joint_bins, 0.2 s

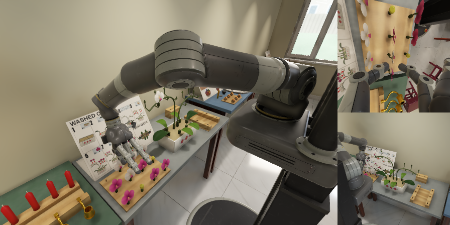R joints -68 75 -54 85 39 91 147, 487 342 111, -32 0 -95, -95 -2 32, 23, tips 0 -24 175, 30 125 157, 0 23 178, -30 124 157. Torso joints 838. Base. Camera 24 621 642, 56 -67 -48, -76 -65 3

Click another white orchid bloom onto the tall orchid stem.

128 130 129 127 130 126 129 41 128 128 128 128 128 128 128 128 128 128 128 128 128 128 128 128
